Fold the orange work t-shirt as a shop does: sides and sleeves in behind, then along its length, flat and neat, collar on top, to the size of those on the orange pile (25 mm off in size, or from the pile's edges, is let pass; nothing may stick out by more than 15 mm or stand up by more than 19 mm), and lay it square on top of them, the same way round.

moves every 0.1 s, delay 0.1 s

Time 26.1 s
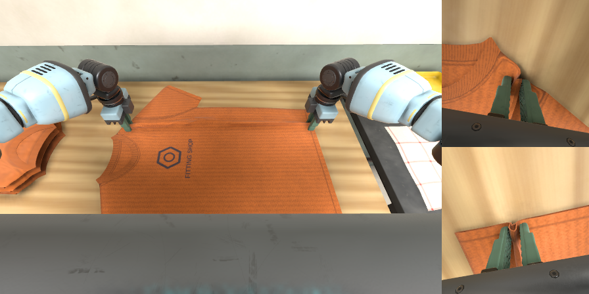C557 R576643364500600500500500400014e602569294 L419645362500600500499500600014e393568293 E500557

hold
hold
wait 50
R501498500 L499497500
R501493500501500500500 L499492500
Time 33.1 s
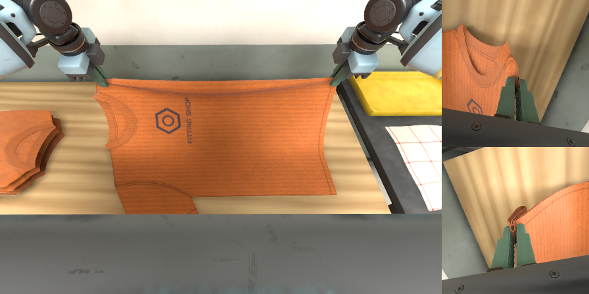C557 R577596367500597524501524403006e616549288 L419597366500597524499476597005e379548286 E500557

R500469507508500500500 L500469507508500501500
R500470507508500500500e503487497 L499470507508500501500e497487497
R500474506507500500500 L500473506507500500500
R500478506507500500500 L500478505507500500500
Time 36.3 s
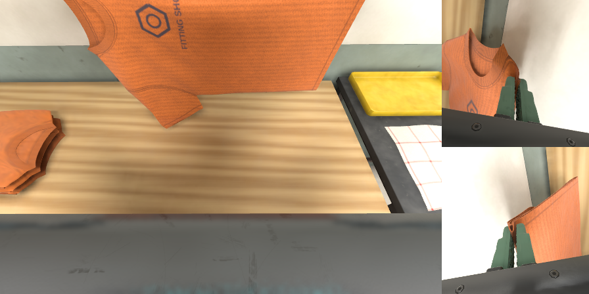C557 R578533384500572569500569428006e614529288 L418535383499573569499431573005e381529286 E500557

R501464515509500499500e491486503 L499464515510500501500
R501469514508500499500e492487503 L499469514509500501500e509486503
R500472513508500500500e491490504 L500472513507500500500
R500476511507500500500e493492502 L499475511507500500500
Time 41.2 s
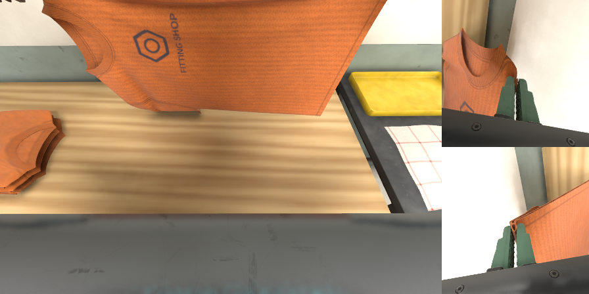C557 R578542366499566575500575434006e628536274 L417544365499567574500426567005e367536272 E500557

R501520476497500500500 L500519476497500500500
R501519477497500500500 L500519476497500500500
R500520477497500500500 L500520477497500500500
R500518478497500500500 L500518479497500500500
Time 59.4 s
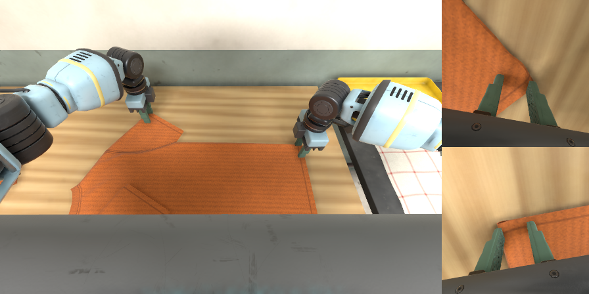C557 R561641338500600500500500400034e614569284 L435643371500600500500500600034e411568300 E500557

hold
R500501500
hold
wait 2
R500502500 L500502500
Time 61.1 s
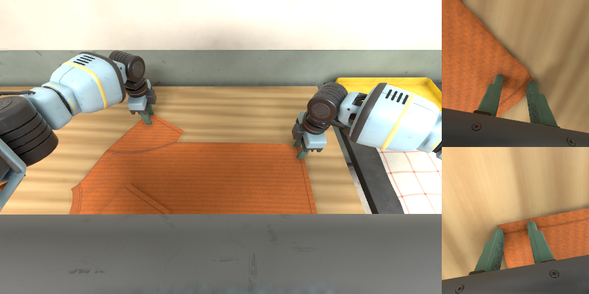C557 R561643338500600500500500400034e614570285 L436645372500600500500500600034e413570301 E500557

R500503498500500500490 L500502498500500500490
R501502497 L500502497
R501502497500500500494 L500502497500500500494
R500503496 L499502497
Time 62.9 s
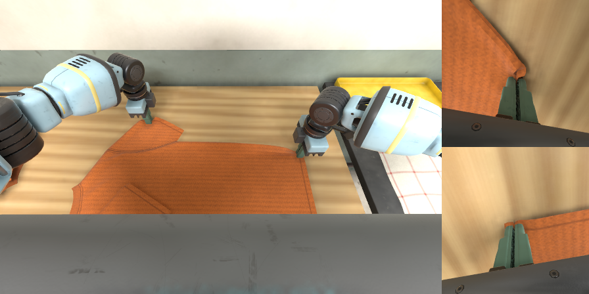C557 R561643335500600500500500400002e615570283 L436645368500600501500499600002e408569299 E500557

R500494499502500500500 L500483498
R501492499502500500500 L500479497502500500500
R501491498503500500500 L500476495502500500500
R500490497503500500500 L500472493503500500500
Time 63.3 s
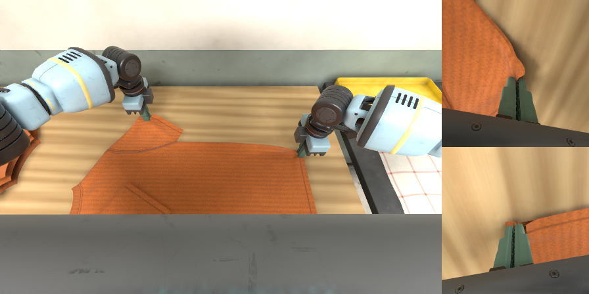C557 R562641334500600502500502400002e617569282 L436638367500600503500497600002e403566298 E500557

R499489496503500500500 L501469488503500500500
R500489495504500500500 L500468484503500499500
R500489494504500500500 L500468480504500499500
R500489493503500500500 L500470477504500500500
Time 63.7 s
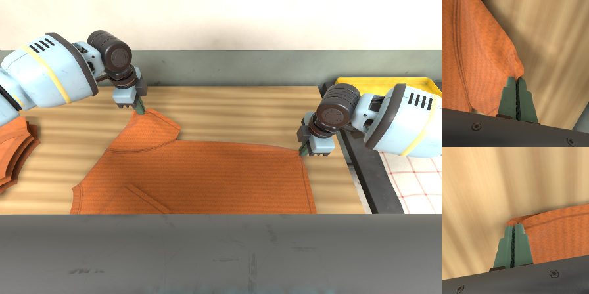C557 R562636333500600508500508400002e620567280 L436624363500600508500492600002e393560294 E500557

R500489492504500500500 L500471475503500500500e477485486
R500490491504500500500 L501474472503500500500
R500491490504500500500 L501476468503500500500
R500492489503500500500 L500479466503500500500
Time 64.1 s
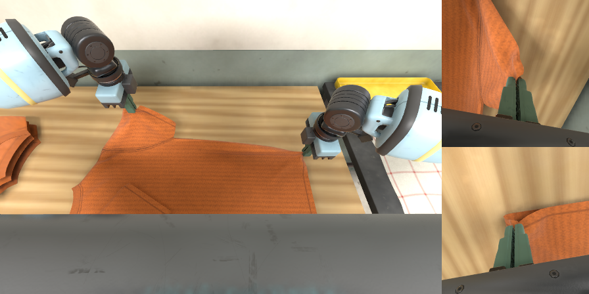C557 R561631329500599514500514401002e623565277 L436611352500599514500486599002e382555288 E500557

R500494488503500500500 L500481465503500500500
R500495488504500500500 L500484464503500500500
R500496488504500500500e507495493 L500488466503500500500
R500497489503500500500 L500492468503500500500
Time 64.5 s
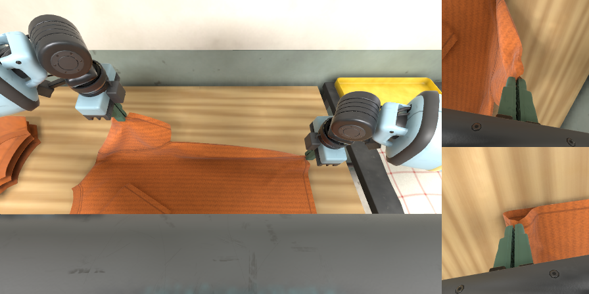C557 R562628324500598520500520402002e627564273 L436602336500598520500480598002e373552279 E500557

R500497491502500500500 L501495472502500499500
R500499492502500500500 L501497476501500499500e491495488
R500500494 L500499482501500500500
R500500496501500500500 L500499486
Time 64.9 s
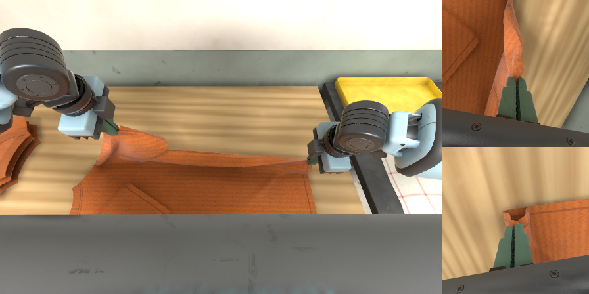C557 R562627320500597524500524403002e629563271 L436600324500597524500476597002e368550273 E500557

R500500498 L500500492501500500500
hold
L500501501500500500500
hold
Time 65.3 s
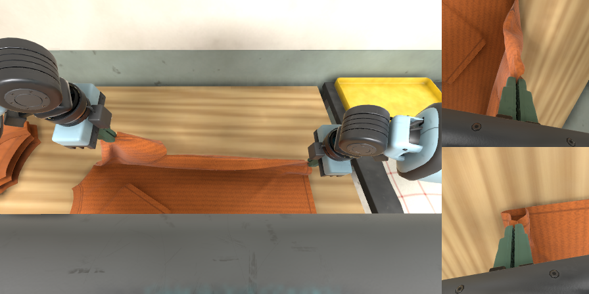C557 R562627319500597524500524403002e629563270 L436599320500597525500475597002e366550271 E500557

L500500500
hold
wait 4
R500500501 L500500501 B499500500
R500500502 L500500503 B497500500
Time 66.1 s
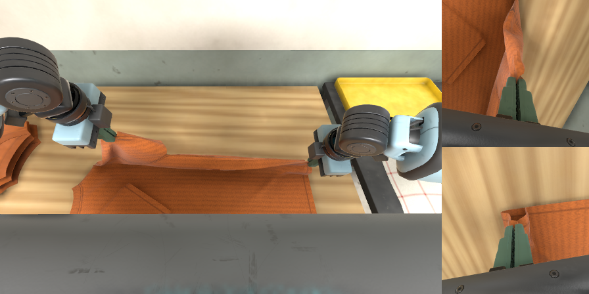C557 R561627319500597524500524403002e629563270 L436599320500597525500475597002e366550271 E500557

R500500504501500500500 L500500504 B496500500
R500500505 L500500505 B495500500
R500500507 L500500507 B493500500
R500500508 L500500508 B492500500
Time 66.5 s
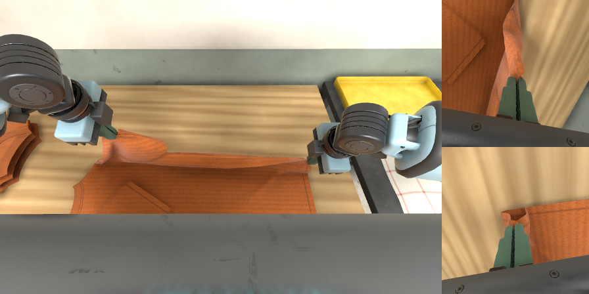C557 R561627321500597525500525403002e629563271 L436600322500597525500475597002e367550272 E500557

R500500509 L500500508 B491500500
R500500510 L500500510 B490500500
R499500511 L499500511 B489499500
R499500513 L499500512 B488499500
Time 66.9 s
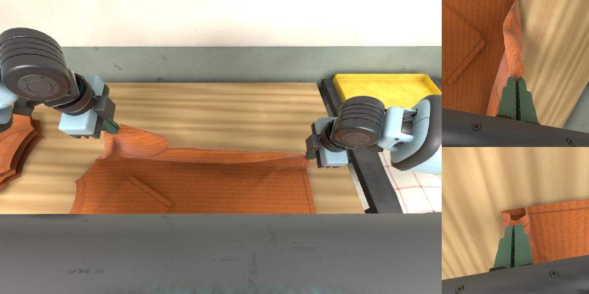C557 R561627325500597525500525403002e627563273 L436600326500597525500475597002e368550274 E500557

R500500514 L500500513 B486500500
R500500514 L500499514 B485500500
R499500514 L499499515 B485500500
R500500515 L499500515 B485500500
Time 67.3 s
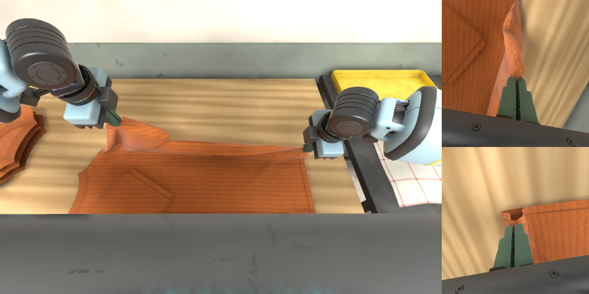C557 R561627331500597525500525403002e625563276 L435599332500597525500475597002e370551277 E500557

R500500516 L500500516 B485499500
R499500516 L499500516 B484499500
R500500516 L499500516 B483500500
R500500516 L499500516 B483500500
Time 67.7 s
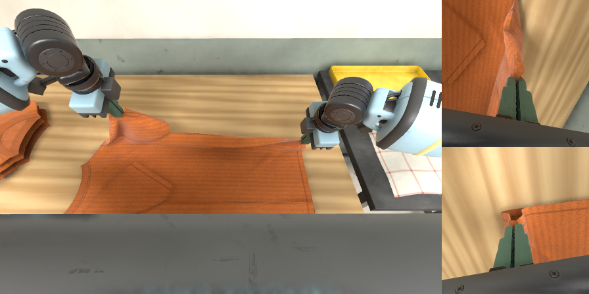C557 R561627338500597525500525403002e622564279 L435600339500597524500476597002e372551280 E500557

R499500516 L499499516 B484499500
R499500517 L500499516 B484499500
R500500517 L500500516e506496507 B484500500
R500500515 L499500516 B485500500
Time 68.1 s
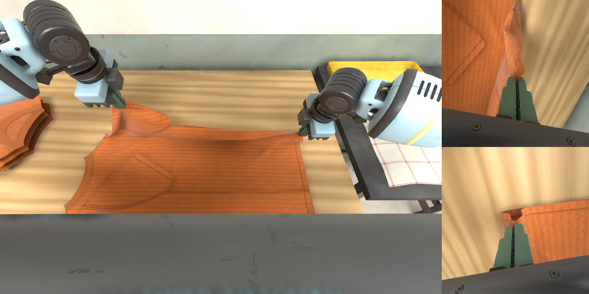C557 R561627346500597525500525403002e619564282 L435599346500597524500476597002e375551283 E500557

R499499514e493497508 L499499514 B485500500
R499500515 L500500514 B486500500
R500500514 L500500514 B487499500
R500500512 L499500513 B488499500
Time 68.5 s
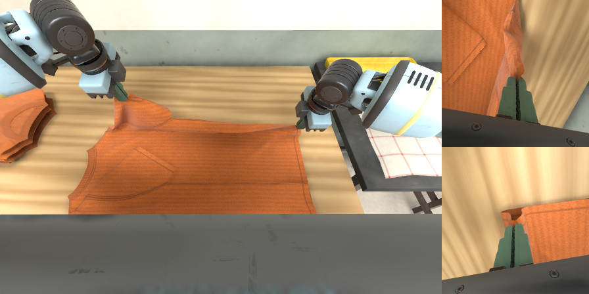C557 R560627352500597525500525403002e616564286 L435599353500597525500475597002e378550286 E500557

R500500511 L500500512 B488500500
R499500510 L500500510 B489500500
R499500509 L499500509 B491500500
R500500509 L499500508 B492500500
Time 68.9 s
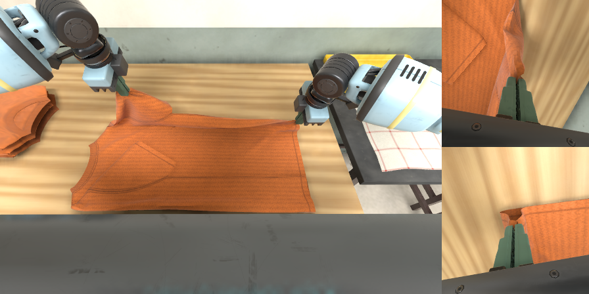C557 R560626357500597525500525403002e613564288 L434599358500597525500475597002e381550288 E500557

R500501508 L500500507 B493500499
R500500505 L500500505 B495500500
R500500503 L500500504 B496500500
R500500503 L500500503
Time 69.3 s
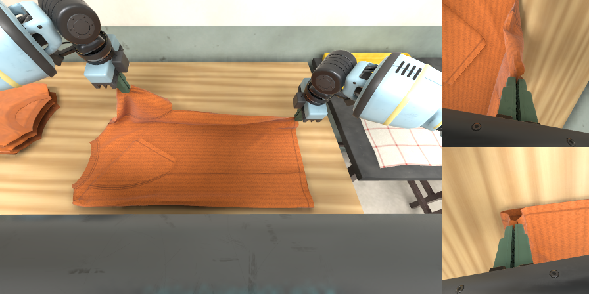C557 R560626359500597525500525403002e611564289 L434599360500597525500475597002e382550289 E500557

hold
R500500501
hold
L499500500
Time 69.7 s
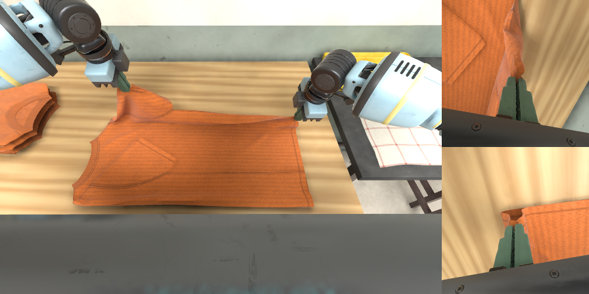C557 R560627360500597525500525403002e611564289 L434599361500597525500475597002e383550289 E500557

hold
hold
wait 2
R500500497 L500500494
R500500494501500500500 L500501488501500500500
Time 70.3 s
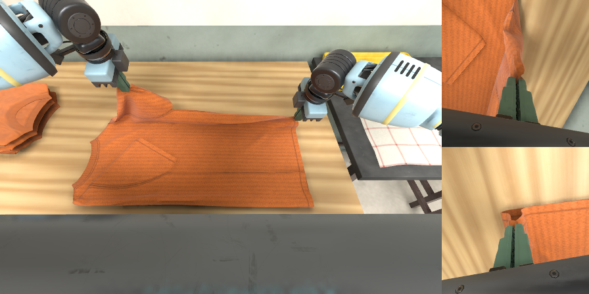C557 R560627360500597525500525403002e611564289 L434599361500597525500475597002e383550289 E500557

R500500492502500500500 L501502482502500500500
R501500489502500500500 L501504477502500500500
R501500487503500500500 L500506472503500500500
R500500486503500500500 L501508469503500500500
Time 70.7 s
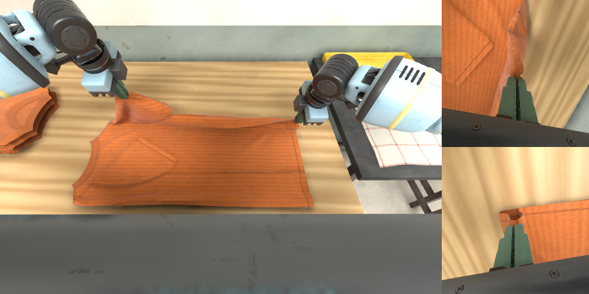C557 R560627356500596527500527404002e614564287 L434600353500596527500473596002e378551285 E500557

R500501484503500500500 L501510468503500500500
R500501484504500500500 L500512468503500500500
R500503485504500500500 L500514469504500500500
R501504485503500500500 L500517470504500500500
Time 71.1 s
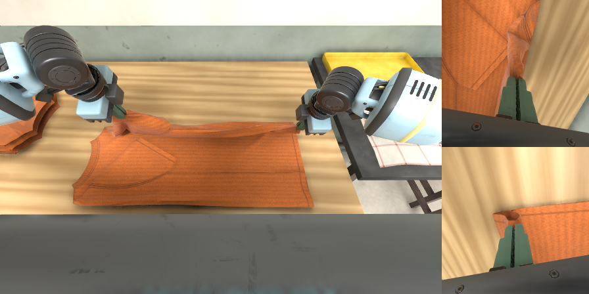C557 R560627350500595532500532405002e618565282 L434604339500595532500468595002e371554277 E500557

R500507486504500500500 L500521471504500500500e490505484
R500509486504500500500 L501524472504500500500
R500509487504500500500 L501525474504500500500
R500509488504500500500 L500525478504500500500
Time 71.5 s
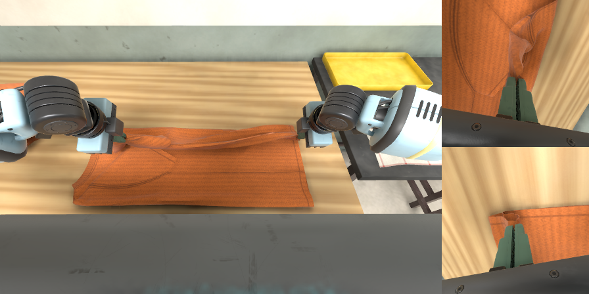C557 R560630344500593538500538407002e622566278 L435613327500592538500462592002e366557269 E500557

R500509489504500500500 L500525481503500500500
R500509490504500500500 L500525484503500500500
R500508492503500500500 L500523487503500500500
R500508493503500500500 L500521490503500500500
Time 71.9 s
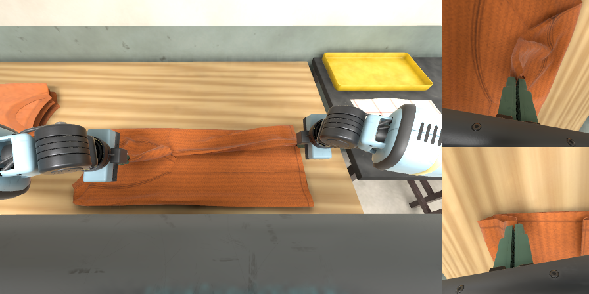C557 R560634339500590544500544410002e624569274 L435625318500590543500457590002e364562264 E500557

R500507494 L500519492503500500500
R500506495502499500500 L500517493
R500505497502500500500 L500514495502500500500
R500504498502500500500 L500510497
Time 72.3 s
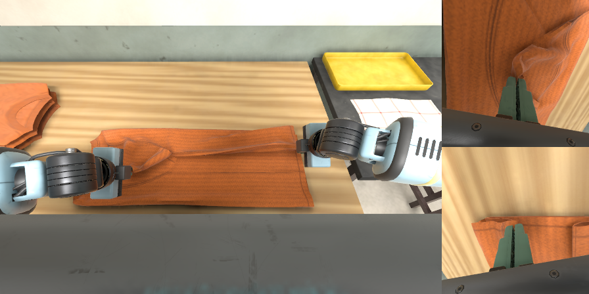C557 R560637336500588547501547412002e625570272 L435633314499589546500454589002e364566262 E500557

R500502499 L500506498
hold
L500500500
hold
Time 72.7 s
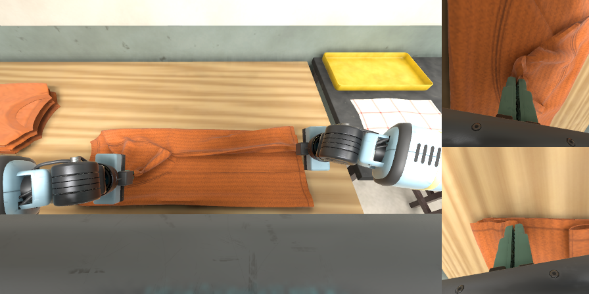C557 R560638335500588548501548412002e625571271 L435636313499588548500452588002e364567261 E500557

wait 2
R500501498501500500500 L500502498501500500500
R500503497502500500500 L499504496502500500500
R501503496502500500500 L499505494503500500500
R501502497502500500500 L499505494503500500500
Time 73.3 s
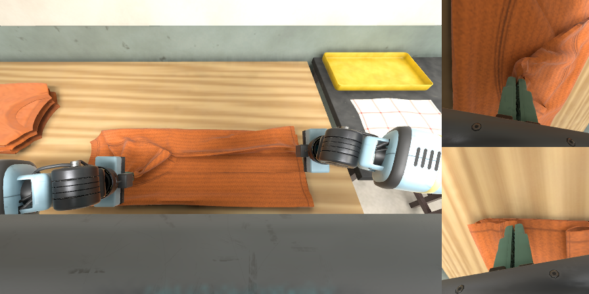C557 R560639335500587549500549413002e625572271 L434637312499587549500451587002e364568260 E500557

R500502497503500500500 L499504495502500500500
R500503497 L500503496502500500500
L500502498
hold
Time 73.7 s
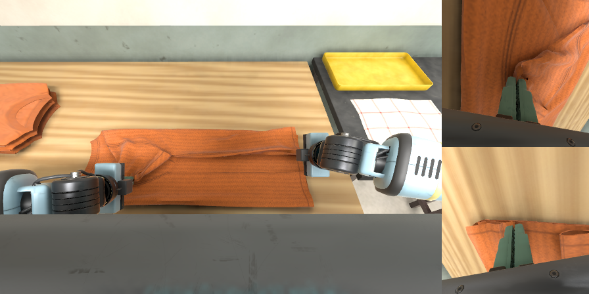C557 R561640333500585552500552415002e626573269 L434639310499585552500448585002e364569259 E500557

hold
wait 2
R500500500500500500518 L500500500500500500518
hold
hold
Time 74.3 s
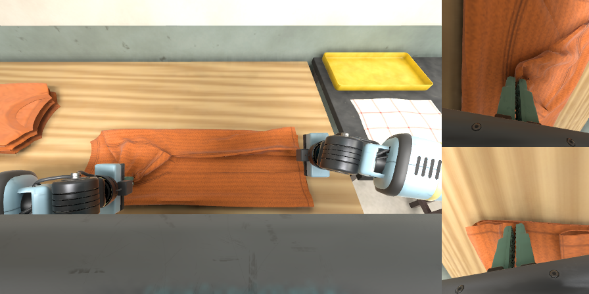C557 R561640333500585552500552415012e626573269 L434639310499585552500448585011e364569258 E500557

hold
R500499500 L500499500
hold
R500499500 L500499499
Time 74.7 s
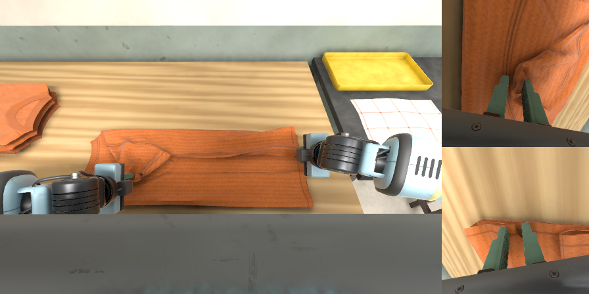C557 R561640333500585552500552415020e626573269 L434639310499585552500448585020e364569258 E500557

R500498496499500500500 L500498496499500500500
R501496493498500500500 L500496492497500500500
R502494491497500500500 L499493490496500500500
R503492489495500500500e505490499 L498491489495500500500
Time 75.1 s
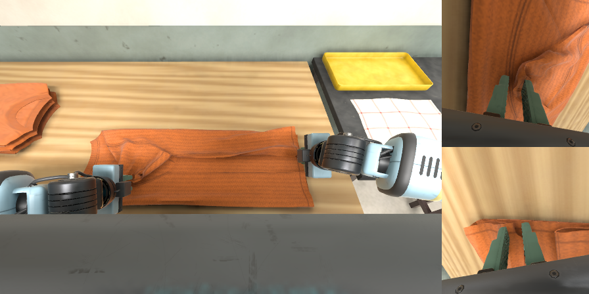C557 R561638331500586550500550414020e627572269 L434638307499587550500450587020e363569258 E500557

R504490491494500500500 L497489491493500500500
R504488493493500500500 L496487494491500500500
R505485495491500500500 L493484496489500500500
R507482496489501500500 L490482497488500500500e495480500
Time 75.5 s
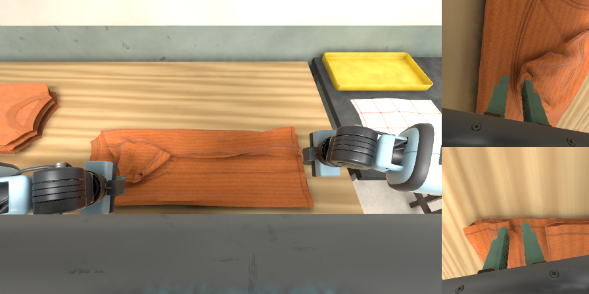C557 R563633327500591542501542409020e629568268 L432632304499592539500461592020e362565257 E500557

R509481496488501500500 L487481498488500500500
R510480495488500500500 L485480500489500500500
R512479494489500500500 L481481502490500500500
R513479494490500500500 L478481504490500500500
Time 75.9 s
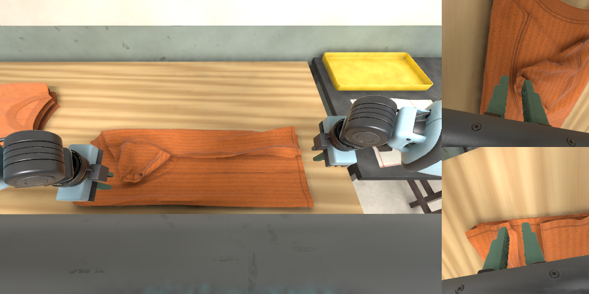C557 R567625325500597525500525403020e630562269 L426623303500597523500477597020e359557256 E500557

R513481494491500500500 L477483505492500500500
R513483496492500500500 L477486506494500500500
R511488496494500499500 L481489506495500500500
R507491498496500499500 L487492505
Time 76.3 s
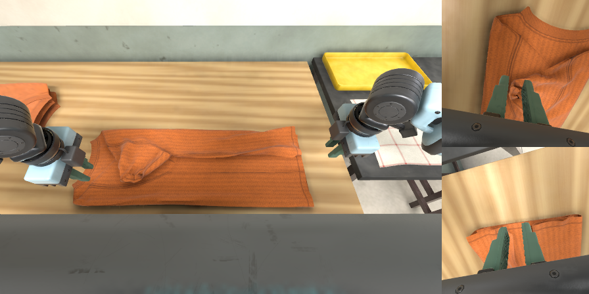C557 R572617323499599512500512401020e632557268 L416616306500599512500488599020e357552251 E500557

R503496499 L493496503499500500500
R501499500
hold
hold
R500500500 L504500501498497500540
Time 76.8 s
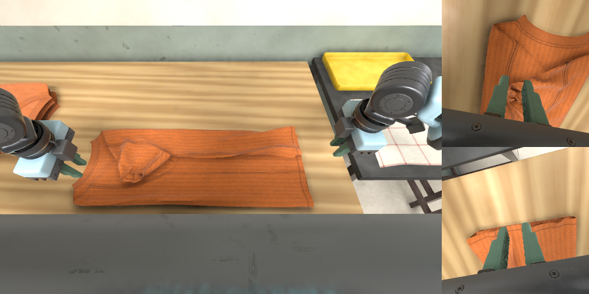C557 R574615322500600510500510400020e632556267 L414615307500599510500490599020e356550250 E500557

L508500504497495499540
L512500507496492498540
L515500508494490498540
L519500510493488497537
